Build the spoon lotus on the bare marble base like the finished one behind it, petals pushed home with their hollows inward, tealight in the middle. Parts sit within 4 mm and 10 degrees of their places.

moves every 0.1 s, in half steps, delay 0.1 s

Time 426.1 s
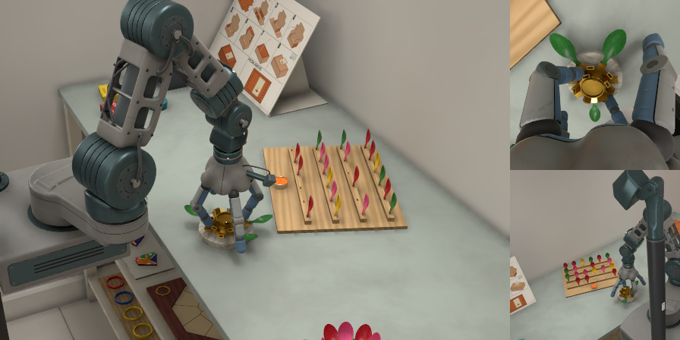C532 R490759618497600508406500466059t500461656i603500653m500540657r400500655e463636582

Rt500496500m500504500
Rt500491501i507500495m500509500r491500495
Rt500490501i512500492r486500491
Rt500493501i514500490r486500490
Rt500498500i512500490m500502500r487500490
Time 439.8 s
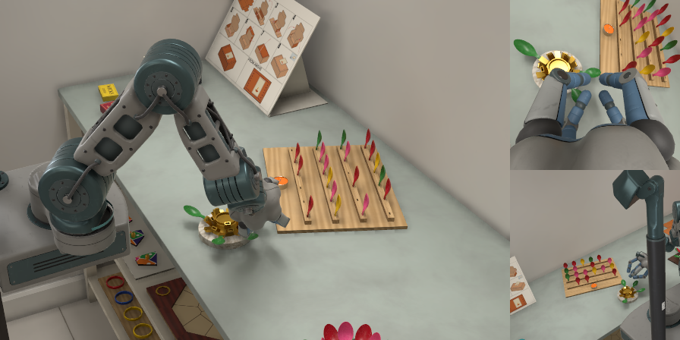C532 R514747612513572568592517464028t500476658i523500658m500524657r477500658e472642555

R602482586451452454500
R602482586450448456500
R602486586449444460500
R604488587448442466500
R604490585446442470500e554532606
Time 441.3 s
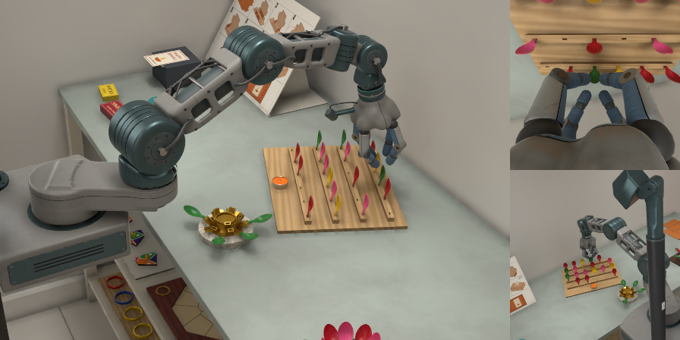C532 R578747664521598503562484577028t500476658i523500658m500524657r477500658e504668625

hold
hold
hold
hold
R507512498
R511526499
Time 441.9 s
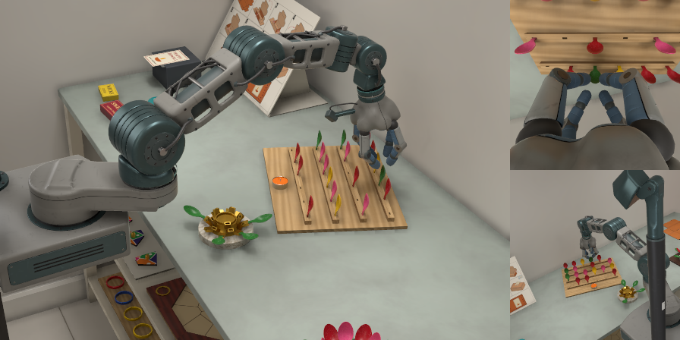C532 R578747664522597502562484577028t500476658i523500658m500524657r477500658e504669626

R510534501
R506532502t500506500i494500500m500495500r505500500
R502526501
R502518501t500506500i494500500m500495500r505500500
R500510500t500504500i496500500m500495500r505500500
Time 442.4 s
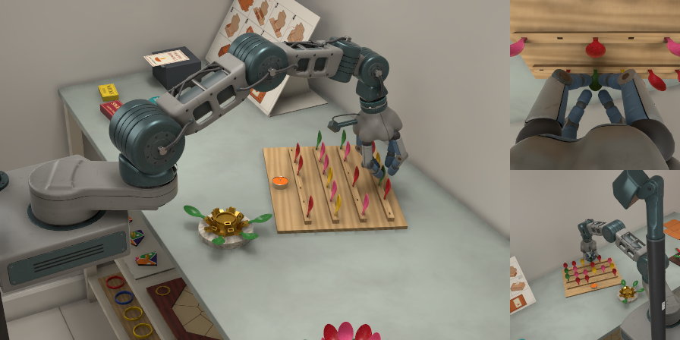C532 R580755664522598502562484577020t500481658i519500658m500520658r481500658e506673627

R500504500t500504498i495500497m500496498r505500498
Rt500506497i491500496m500493497r508500497
Rt500503498i495500497m500497498r503500498
Ri497500499m500497499r503500499
Rt500501500m500496499
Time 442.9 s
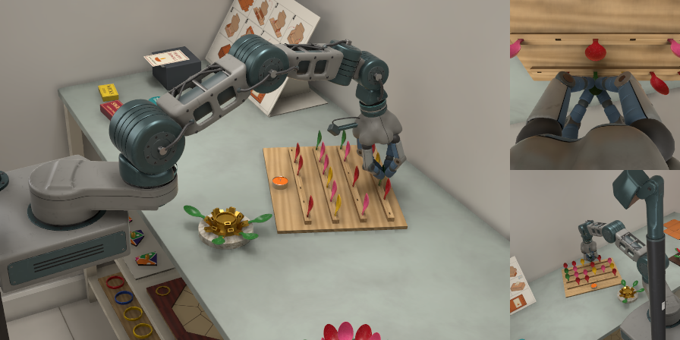C532 R580756664522597502562484577011t500486656i513500656m500516656r485500656e506673627

R496498499t500502499m500495498r504500498
R494498500
R492492500
R492486500
R496474499
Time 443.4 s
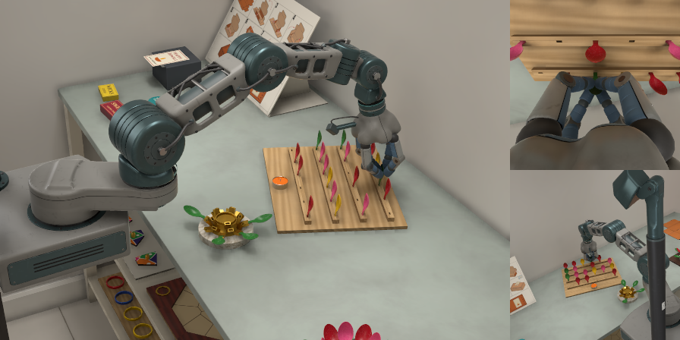C532 R579755664522597502562484577010t500486656i513500656m500515656r486500656e505671626

R499464498e495490494
R500454500e495488496
R498444499e494482498
R483430501494492500500
R459424498485484500500
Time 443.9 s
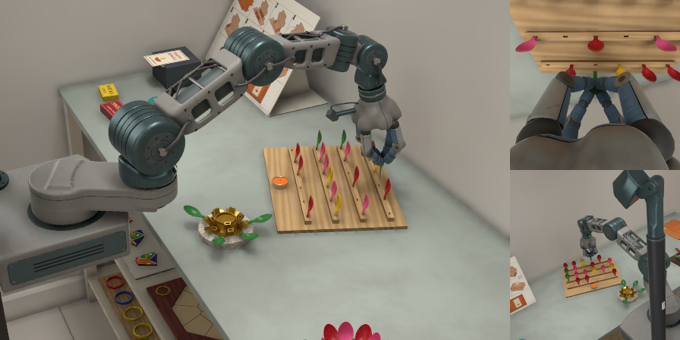C532 R578743663522597502562485577010t500486656i513500656m500515656r486500656e502666625

R420444495475472501500
R386476489462460501500i497500499m499495497r505500498
R368500488453448505500t500503499i496500498m499494497r505500497
R362508488445442509500m499493497r506500497
R364514489439438515500m499494497
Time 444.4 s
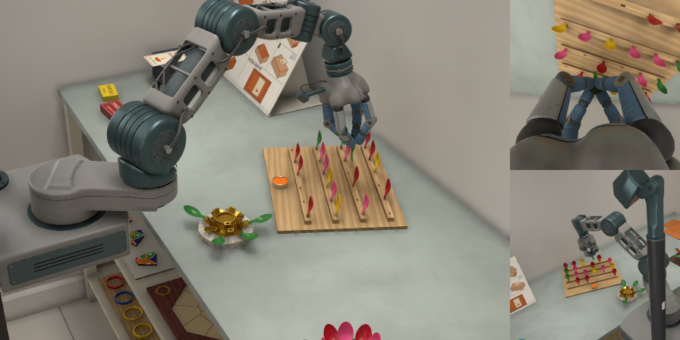C532 R553734661524595482532510594009t500487656i513500656m500515656r486500656e485651631

R364520489435436522500m499494497
R365524489433436528500m499494497
R364526487432438534500m499494497
R364530487432442538500
R366534487436446541500e433538591
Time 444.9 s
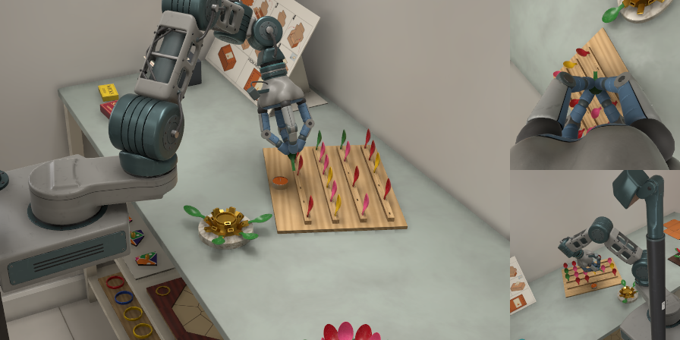C532 R519739656525580446473560575009t500487656i512500656m500514656r486500656e468651651

R369538486439452544500
R372542481443460544500
R382554477450468542500i497500499m499494497
R399564474458474536500m499494497
R440566470471484527500m499494497
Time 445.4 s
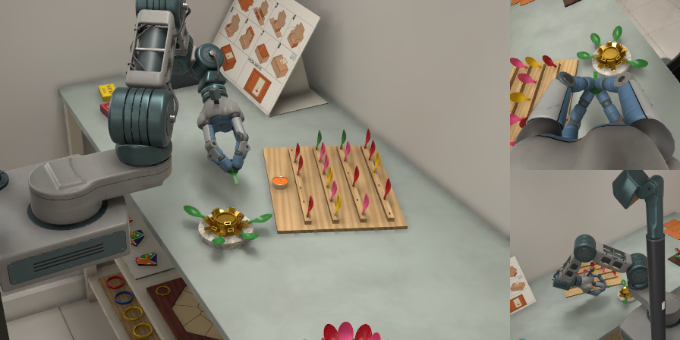C532 R487750651526556421429567524009t500487656i512500656m500514656r486500656e451663669

R477560472485492516500m499493497
R497538482m499493497
R500514494m499493497
Rt500502499i498500499m499495497r505500498
Rt500501500i500501500m499496498r504500499
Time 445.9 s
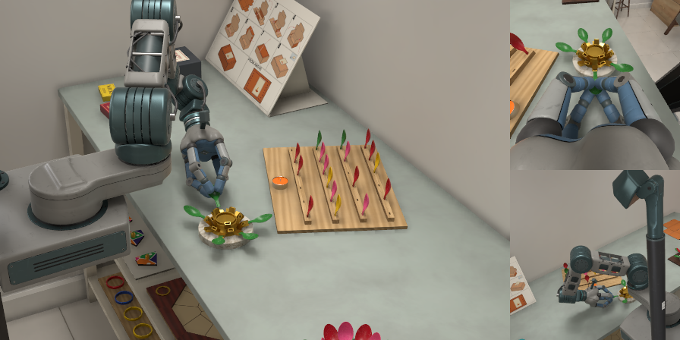C532 R481760646526550417422561513009t500487656i513500656m500514656r486500656e450668672

Rm499496498r504500498
R503500497500502500500m499496498
R507500492504506501500m499496498
R510500488506506500500m499496498
R507500490m499496498
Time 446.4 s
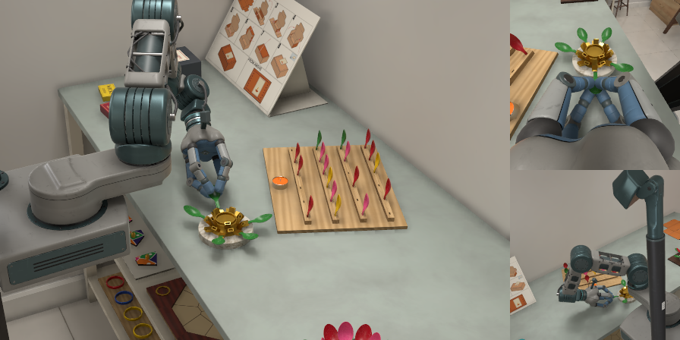C532 R482760645523551417422561516009t500486657i513500656m500515656r486500656e452667670

R502502494m499496498e504506487
R501506496m499496498e502508492
R502506494m499496498
R502504494m499495498
R502502494m499495498
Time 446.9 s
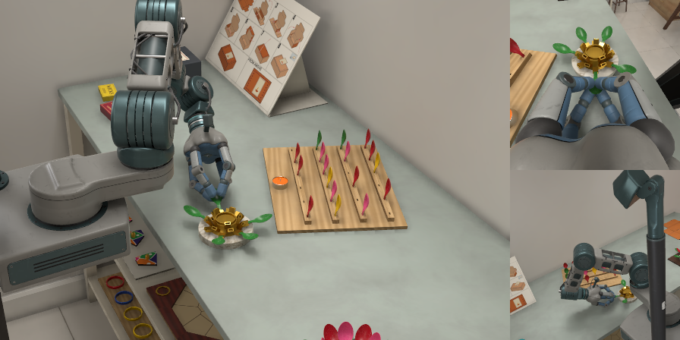C532 R483761644523552418423561517009t500486657i513500656m500515656r486500656e453668668

Rm499495498
R501500498m499496498
Rt500502499i498500499m498495497
Ri499500500m498496498
Rt500503498i497500499m498494497r505500497
R501500496t500506497i493500496m498490495r509500495
R502502494500498500500i492500496m498489494r510500495
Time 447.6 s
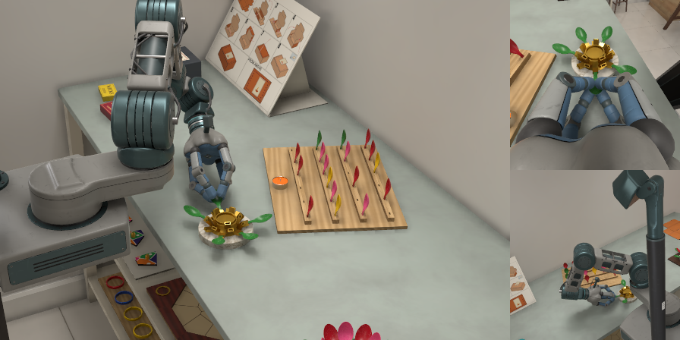C532 R483761643523552418422561517008t500487656i512500656m500514656r487500656e453667668

R502502492m498489494
R500502492t499506497i492500496m498488494r511500495
R503504490t499507496i490500495m498486493r512500493
R503504490t499508496i489500494m498485492r514500493
Rm498485492r514500492
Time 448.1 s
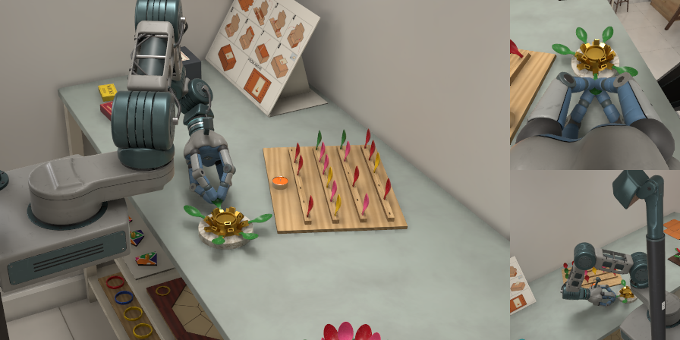C532 R484761642524552418422561516006t500488656i511500656m500513655r488500655e453667667

Rm498485491
Rm498485491
Rt499508496m498485491
Rt499508496m498485492
Rt500504498i494500497m499492496r507500496
Rt500499500i501500500m500501500r500500501
R501500498t500498500i502500500m500502500r498500500
Rt500497500i503500500m500503500r497500500
hold
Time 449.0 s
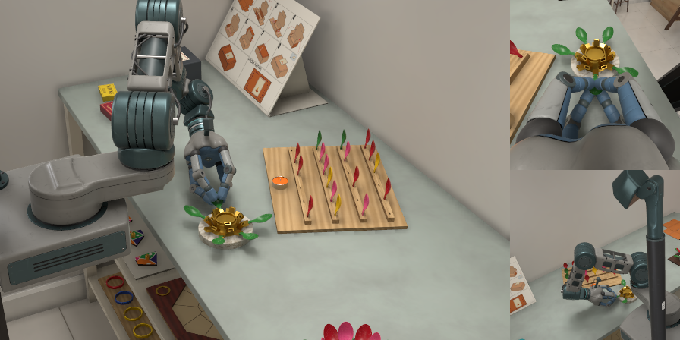C532 R484761641524552418422561516010t500486656i512500656m500516656r486500656e454667667

hold
Ri501500500
R499498502
hold
hold
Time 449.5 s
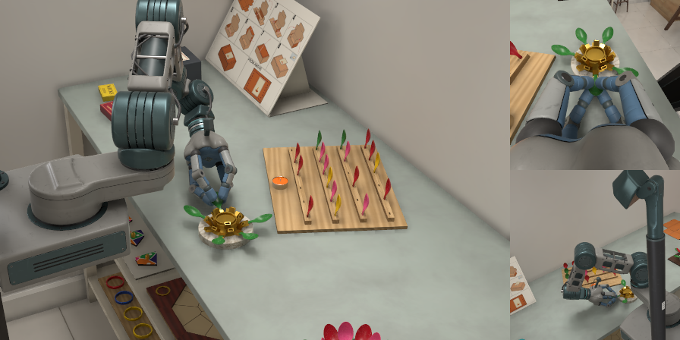C532 R484761641524552418422561516014t500484656i514500656m500517656r484500656e454667667

R499498504
R498494508
R495490517
R492484527r501500500
R499468537506502495500t500494501i506500501m500504501r495500501
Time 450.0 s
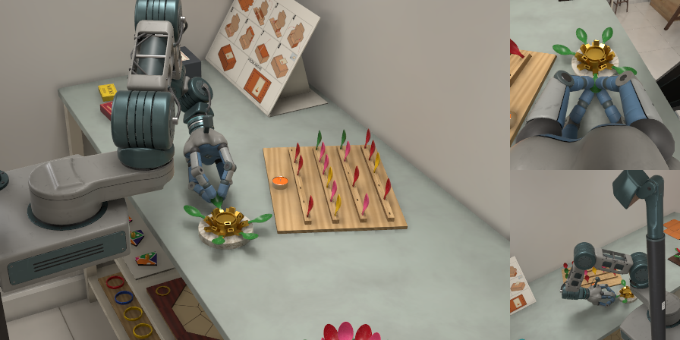C532 R483760644524552418422561516014t500484656i515500656m500517656r484500656e452667668

R514446546517510486500t500493501i508500501m500505501r494500501
R538438549533524472500m500505501r494500501
R564448544550540458500t500497501i505500501r496500501
R583462537560552451500m500502501
R583470531564560452500r498500501e554460401
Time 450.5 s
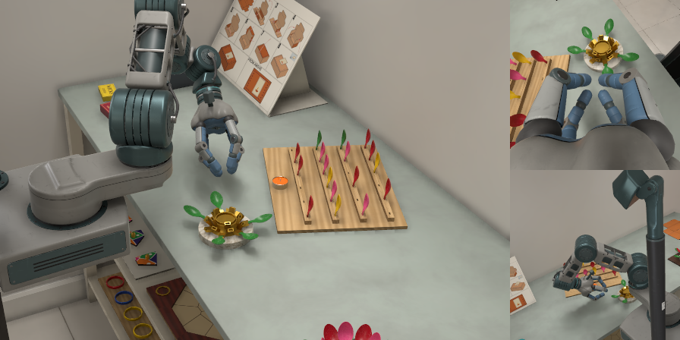C532 R492748656521569431444567549026t500477657i522500657m500522657r478500657e459654658

R578476532565566457500t500499500
R575480529565570463500
R575482529565574469500
R577484529565576478500
R583486531563578485500
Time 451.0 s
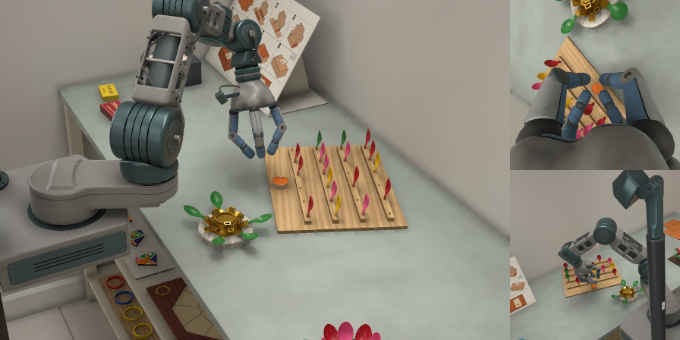C532 R512743665517593467511532594028t500476657i523500657m500523658r477500658e471648633

R592492536561580493500
R583508531551566498500
R558532521535544500500e541526468
R530536511520522502500
R509522505
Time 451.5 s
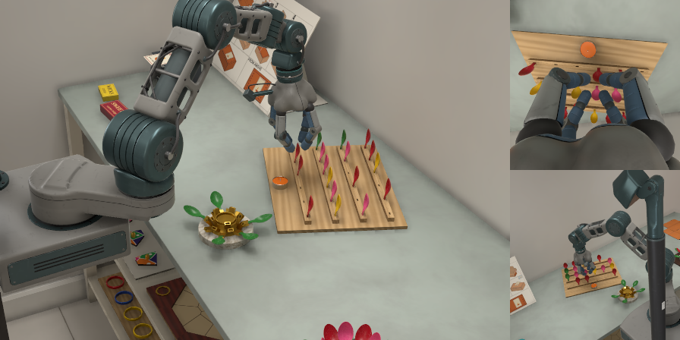C532 R531745673512599499562493578028t500476657i523500657m500523658r477500658e482652622

R501508502
hold
R498502499500500500500
hold
R500502500
R502514501
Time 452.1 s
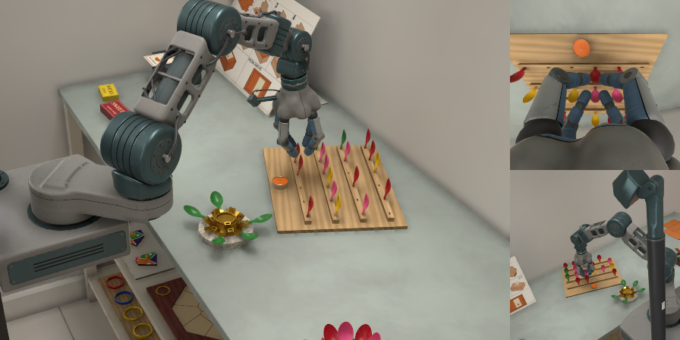C532 R531747674512599501564492577028t500476657i523500657m500523658r477500658e483652622

R502528501
R502536501
R504532501t500505500i496500500m500495500r505500500
R504526499
R502516501t500505500i496500500m500495500r506500500
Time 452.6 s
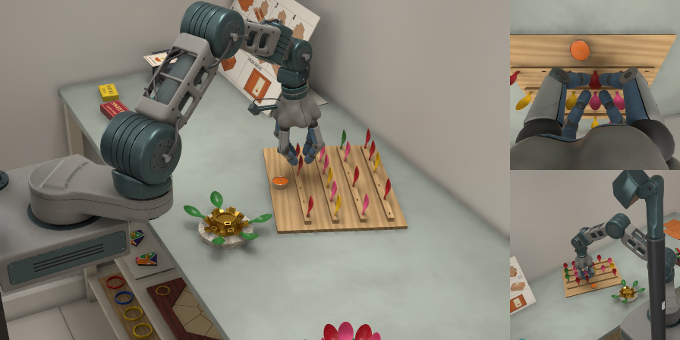C532 R532754674512599501564492577024t500478658i522500657m500521658r478500658e485655624

R500510500t500505500i496500500m500495500r505500500
Rt500502500i498500500m500499500r501500500
Rt500503498i495500498m500494497r505500497
Rt500501500i497500500m500499500r501500500
Rt500503499i496500498m500495498r505500498
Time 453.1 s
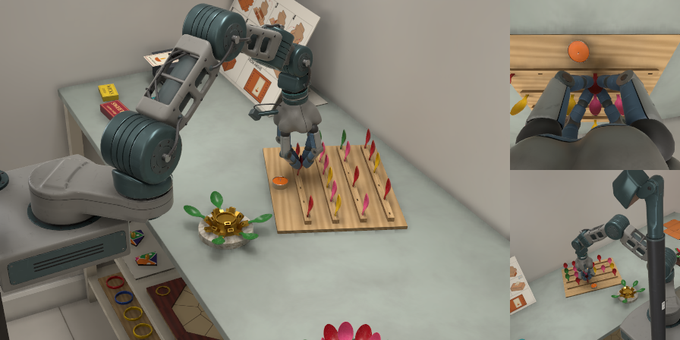C532 R532756674512599501564492577012t500484657i517500657m500516657r485500657e485656624

Rt500505498i494500497m500492497r508500497
R498500499
R496498499
R496492499
R498484499
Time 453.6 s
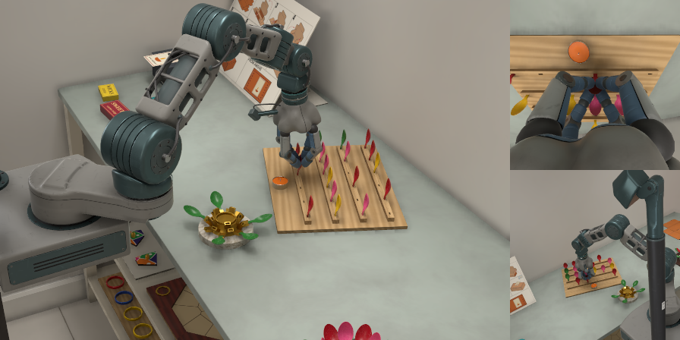C532 R532755674512599501563492577009t500486656i514500656m500514657r486500656e484655624

R498474499
R498464499
R500454500
R499446498
R491440481504506501500
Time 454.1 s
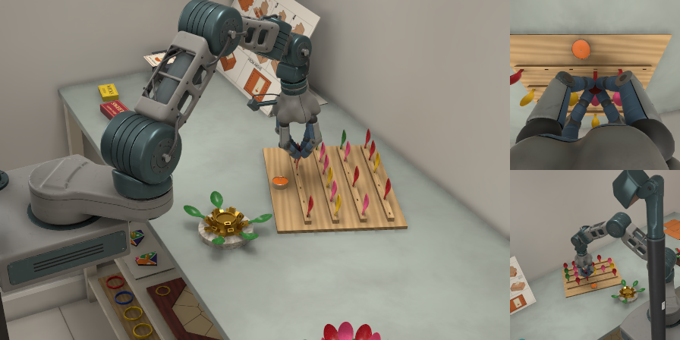C532 R531747674512599501564491577008t500486656i514500656m500514657r487500656e482651621

R481440457507514504500
R469458422514528508500
R456484395521540513500
R450500381526552518500
R448506380529558523500
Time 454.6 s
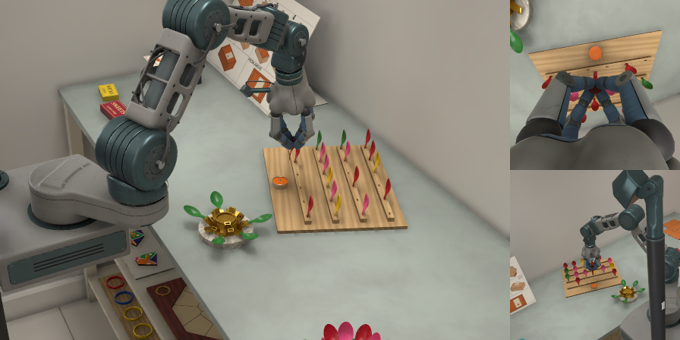C532 R524737656507599511580487559008t500486656i514500656m500514657r487500656e475640598

R449512383531562530500e468482382
R449514383530564534500e468490388
R450514381528566538500
R449516383528564540500
R451520383525560541500
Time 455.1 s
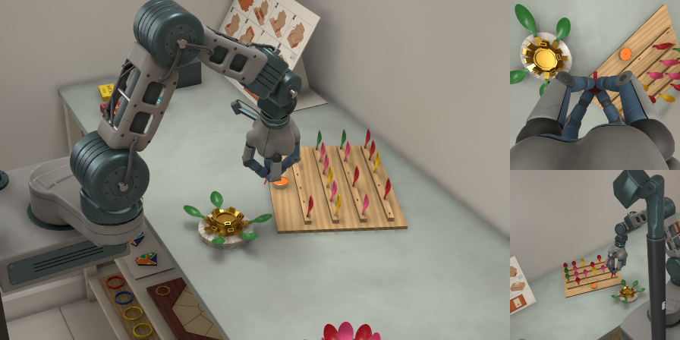C532 R511739627494593535600504505008t500486656i514500656m500514656r487500656e467636570

R451522383521554542500
R449528389518544539500
R451534404513536533500
R463542441508524523500
R478544481504512514500
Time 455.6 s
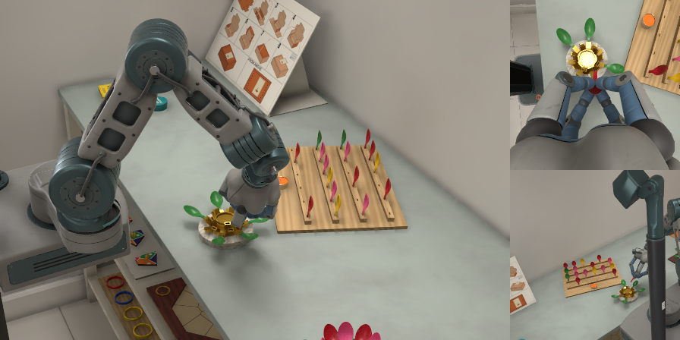C532 R498746599485583554587537468008t500486656i514500656m500514656r487500656e467640553

R491530502
R497512503
hold
hold
hold
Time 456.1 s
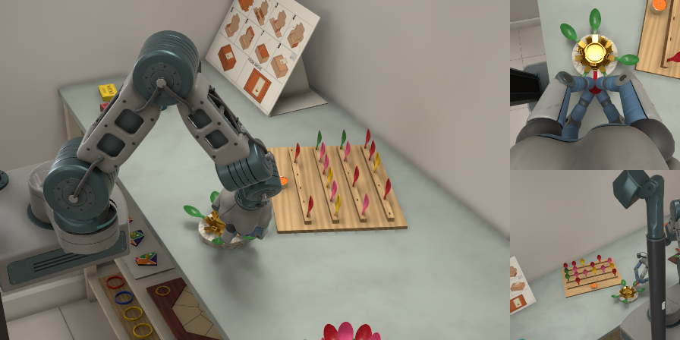C532 R496751599483581556585541466008t500486656i514500656m500514656r487500656e470641552

R498502506494500498500i497500499m501493496r507500496
R497504512490498497500
R497506512
R498506506
R499506502
